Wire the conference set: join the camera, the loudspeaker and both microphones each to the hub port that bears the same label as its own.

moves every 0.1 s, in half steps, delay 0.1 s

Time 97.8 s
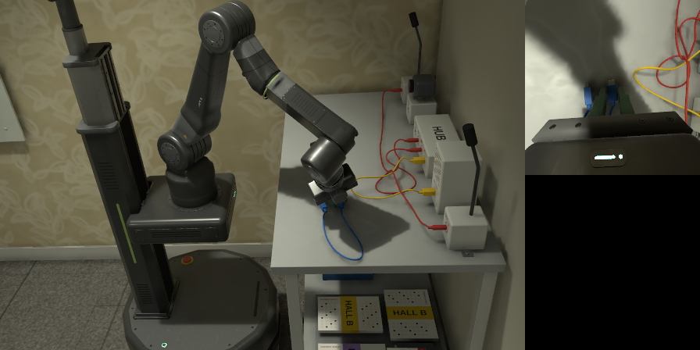C533 R527705522518586547593470520021e468592546

R504504503492500533500
R500500502494500531497
R500500502494500527496
R500500502496500516509
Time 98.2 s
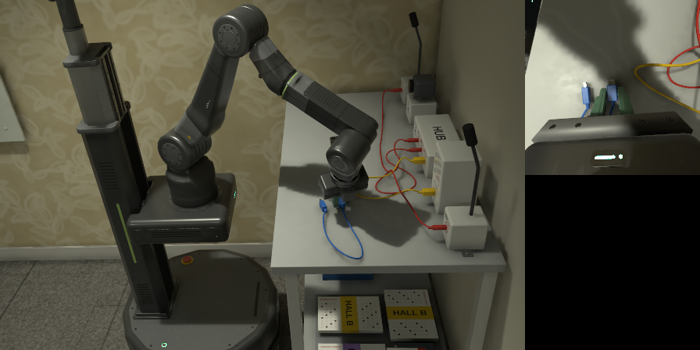C533 R528706522495591542597495522020e475595548

R500500502
R498500502500500500497
R498502502
hold
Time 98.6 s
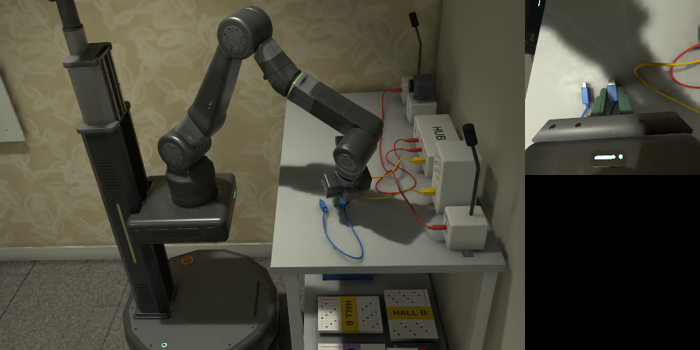C533 R528706522491591541598500522019e477597548

hold
hold
hold
R499492504500502500491
R501482506500504500491
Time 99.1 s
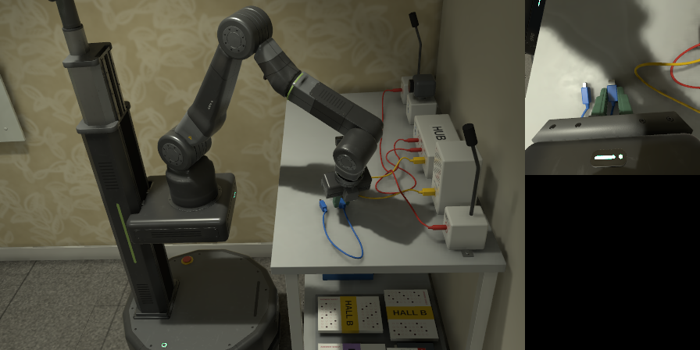C533 R528706522491591541598500522017e477597548

R506462513500512500492
R513448524500524500500
R525444542500536500500
R535448555500546500500
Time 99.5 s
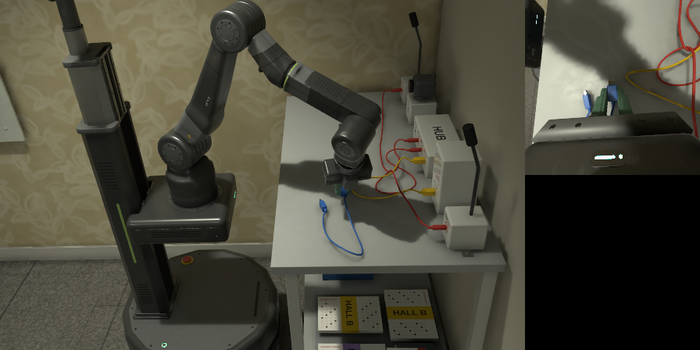C533 R530698526496591542600500508017e473594551

R544464566500552500500
R547480573500554498500
R550490579500554498500
R552494581500554500500
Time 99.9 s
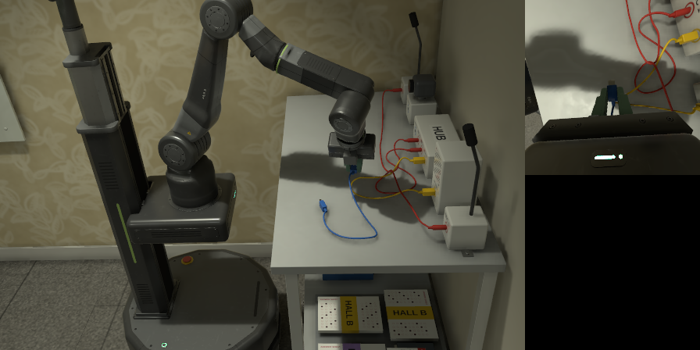C533 R540691541513591540595500469017e467588560

R552498579500554500500
R550500579500554498500
R550498577500556498500
R550496577502556500500
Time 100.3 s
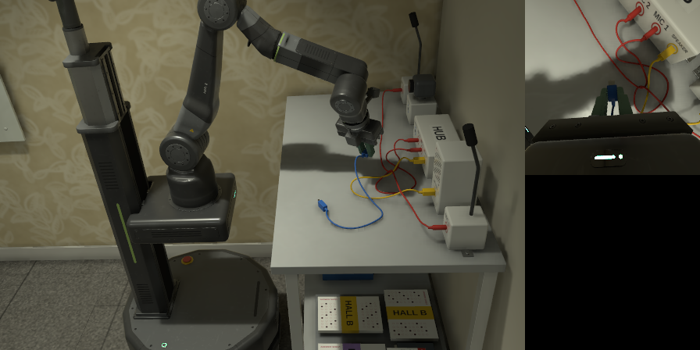C533 R552691559528591531574500433017e464586569

R550498577502554500500
R550498577500554498500
R550500577500554498500
R549502575502554500500
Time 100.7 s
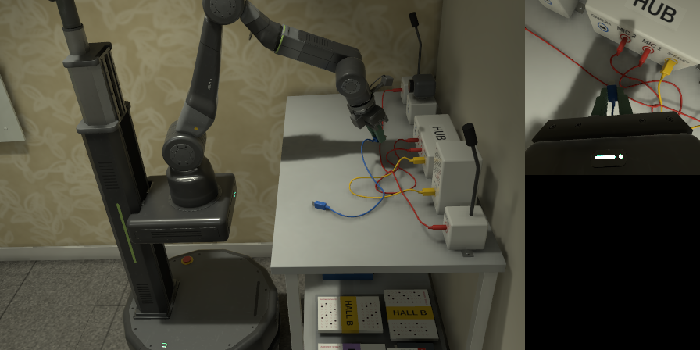C533 R563691576538591517541500409017e465585578

R545508571502554500500
R544512564500550498500
R538520547500540498500
R533524528502530498500
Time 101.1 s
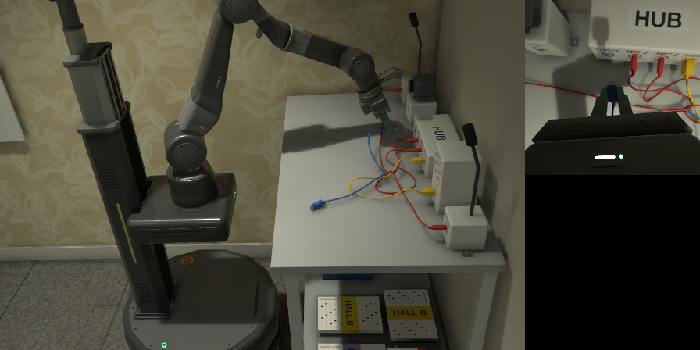C533 R573693590541591503508500400017e471589588

R523520511502520498500
R512512502500510500500
hold
R498500498
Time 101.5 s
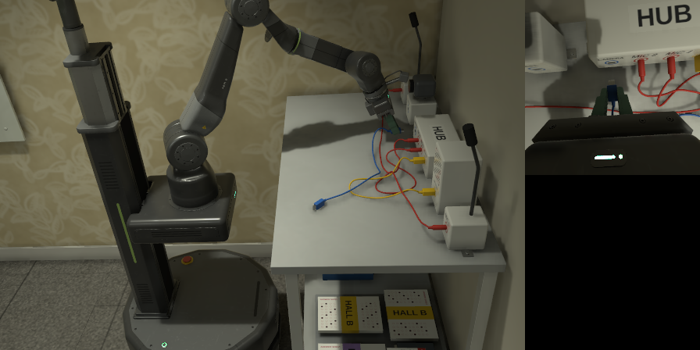C533 R578698594542591496492500400017e477593592

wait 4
R498498498
hold
R498498498
hold
hold
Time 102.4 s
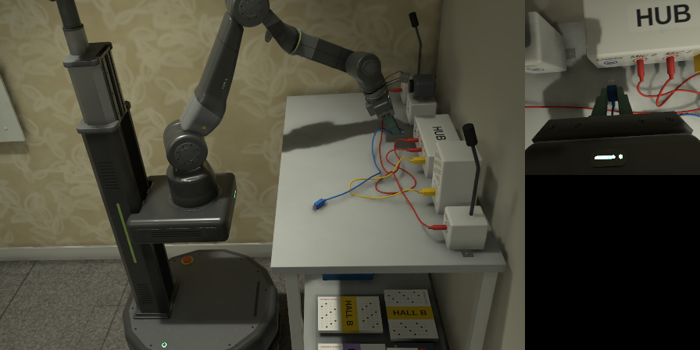C533 R578698593542591496492500400017e477593592

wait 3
R508500497
R521500497502500502500
R529500496
R529500496500500502500
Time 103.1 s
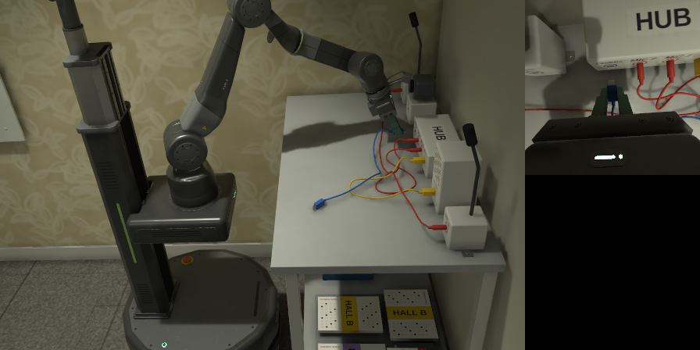C533 R581698593541591497492500400017e479594592

R525498497
R521498497
R516496498
R510500497
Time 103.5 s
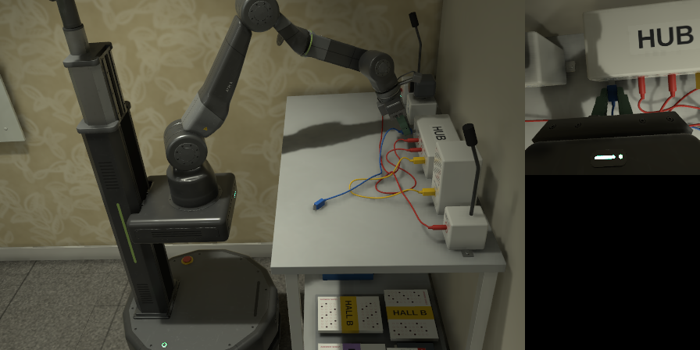C533 R587698592540592497492500400017e484597592

R508500497
hold
hold
R510500497
R514500498
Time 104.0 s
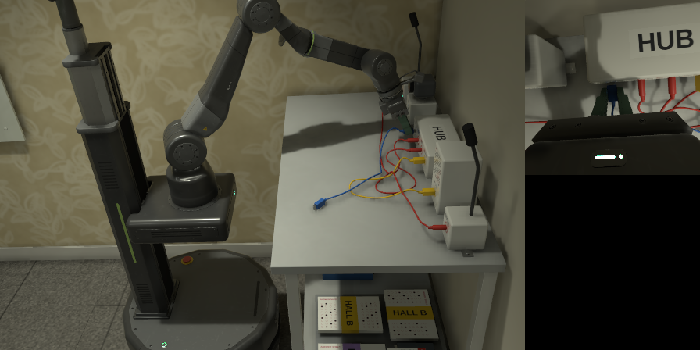C533 R587698592539592497492500400017e485597592

R519500496
R521500497
hold
hold
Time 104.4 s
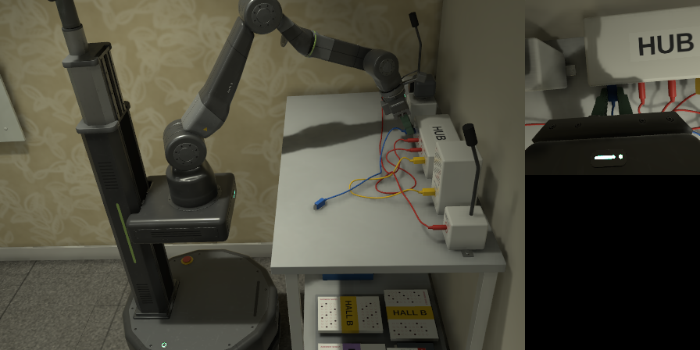C533 R589698592538592497492500400017e486598592

R504500499
R496500499
hold
hold
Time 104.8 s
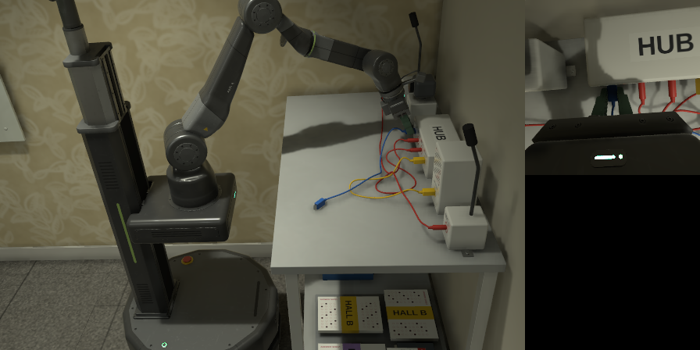C533 R589698592540592497492500400017e485598592

hold
R496498499500500500513
hold
hold
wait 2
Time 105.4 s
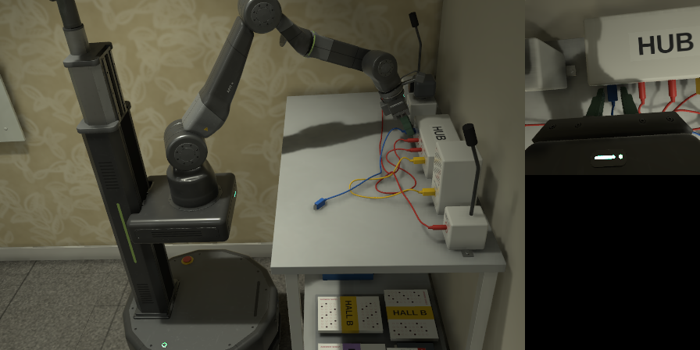C533 R588698592540591497492500400030e485598592

hold
R498500498
hold
hold
hold
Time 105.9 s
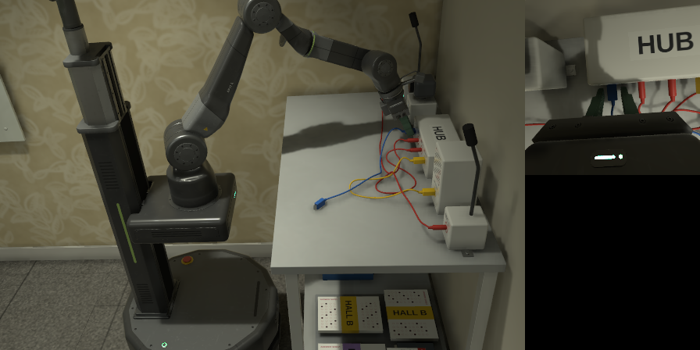C533 R588698592540592497492500400030e485598592

R494490499
R490480499500502500500
R479470491498510500500
R467464477496520499491
R453462458496534501500
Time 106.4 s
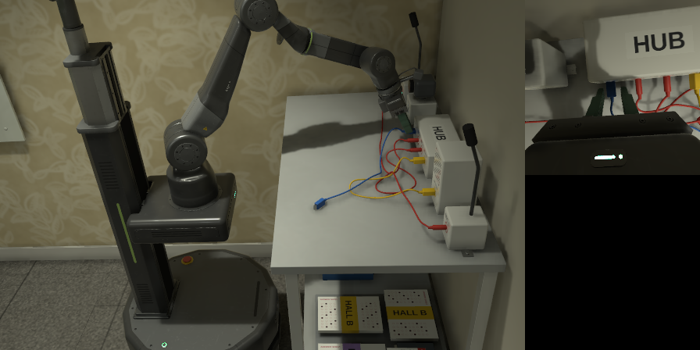C533 R586695591540592495488499401030e482595592

R442472438494548503500
R433484425490560503500
R428492418489564505500
R426496416491566507500
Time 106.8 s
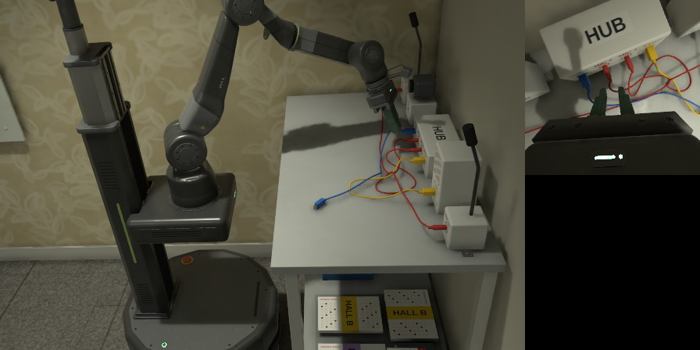C533 R574689579534591477455494411021e474590590

R424498417491566507500
R424498419491566509500
R422498419493566509500
R422500421494568511500
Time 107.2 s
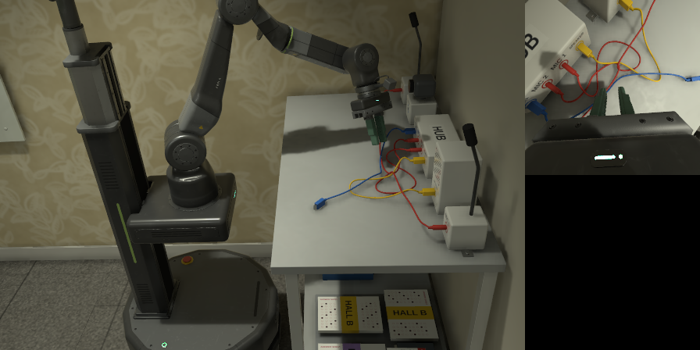C533 R558688560513590459419486443021e471589586

R421500423496568512500
R421500425496566512500
R421498427498566512500
R423498429500566512500
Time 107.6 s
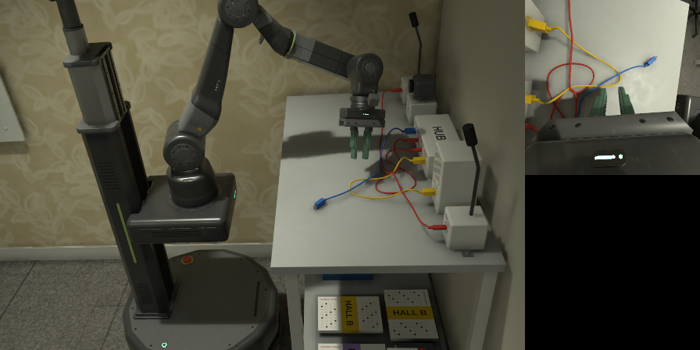C533 R541688543484589457403477491021e473589580

R425502430502566512500
R426510434502566512500
R431520440503564510500
R445532454505556509500
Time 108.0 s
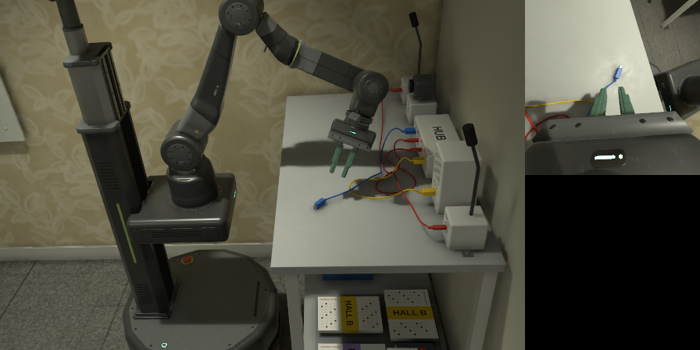C533 R527689529460587470410470533021e476591570

R460538466505546507500
R474532480503530504500
R487520492502516502500
R494508499
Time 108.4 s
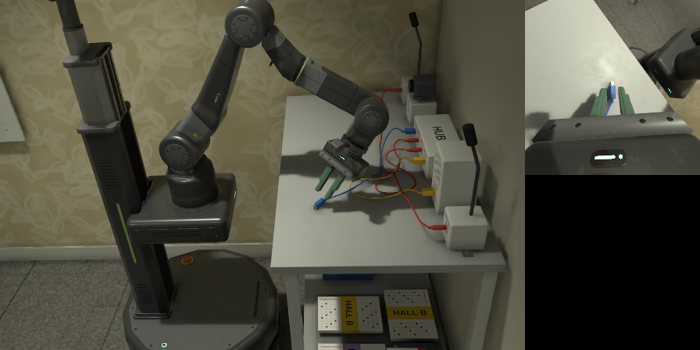C533 R516697519447584493433463564021e480595561

hold
hold
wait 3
R500500502
R499500504
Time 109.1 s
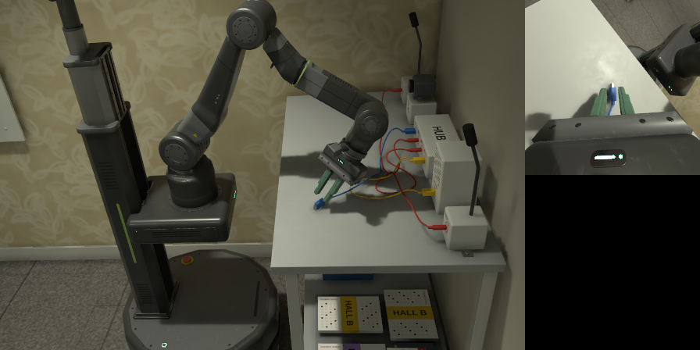C533 R515698519446584495435462566021e481596560

hold
hold
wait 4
R500512502500506500500
R500526502498508500500
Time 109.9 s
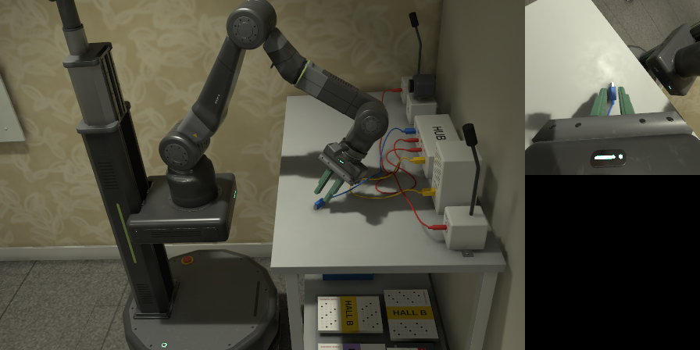C533 R515698520446584495435462566021e481596560

R500528502498506500500
R497520504500502500500
R496510503
R493504507
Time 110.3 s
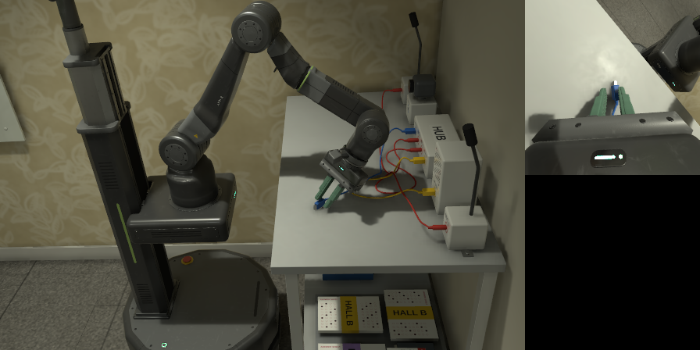C533 R515703520446584496438463569021e484598559

R489506511
R488508513
R489512511
R493512507498500498500
